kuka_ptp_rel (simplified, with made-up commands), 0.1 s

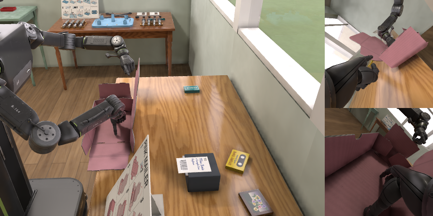R joints 46 25 -60 84 78 -66 -49, 485 -13 792, 0 1 -100, -3 100 1, 58, tips 13 -9 102, 13 86 104, 5 37 62, -9 34 55, -18 33 50. L joints 36 60 -36 86 117 -61 -75, 530 288 902, 22 -29 -93, -27 90 -34, 0, tips 22 -70 73, 23 -121 81, 5 -34 54, -8 -32 49, -20 -31 46. Torso joints 701. Base. Camera 664 -1099 1567, 3 85 -53, 100 -4 -1

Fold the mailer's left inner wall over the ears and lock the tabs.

R: PTP_REL {A1 -0.03, A2 0.07, A3 0.01, A4 0.13, A5 -0.02, A6 0.01, A7 0.05}
R: GRIP(42.8)
L: PTP_REL {A1 1.35, A2 -2.31, A3 -0.86, A4 -1.01, A5 -1.92, A6 0.51, A7 0.94}
